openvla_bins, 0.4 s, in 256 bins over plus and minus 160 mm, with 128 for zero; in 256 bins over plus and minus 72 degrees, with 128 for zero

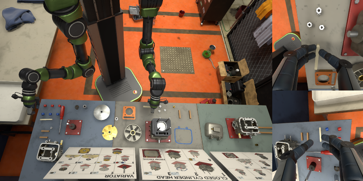R -606 113 924, -29 59 75, -6 -80 60, 20, tips 0 -19 146, 12 17 147, -12 18 147. L 112 115 1073, -1 40 92, -13 91 -40, 5, tips 0 11 144, 12 -11 145, -12 -11 146. Base. Camera 1080, 4 -41 -91

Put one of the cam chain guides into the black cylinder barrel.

128 128 128 128 128 128 41 128 128 128 128 128 128 128 128 128 134 120 82 117 140 133 0 128 128 128 128 128 128 128 128 128 128 128 128
